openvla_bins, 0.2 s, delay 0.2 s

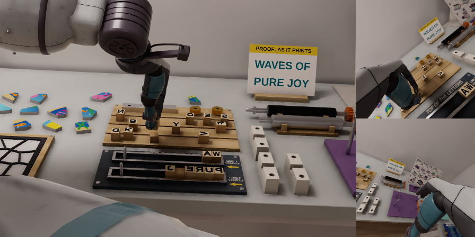R 375 -105 675, -5 89 45, 37 -40 84, 119, tips 21 -14 152, 30 130 154, 6 130 155. L -52 -4 971, -4 89 46, -18 44 -88, 6, tips 21 -40 153, 24 -77 154, 9 -55 83. Camera 502, 5 -89 -45

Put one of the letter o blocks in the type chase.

128 128 128 128 128 128 255 128 128 128 128 128 128 128 128 128 132 143 102 128 124 126 0 128 128 128 128 129 128 128 127 127
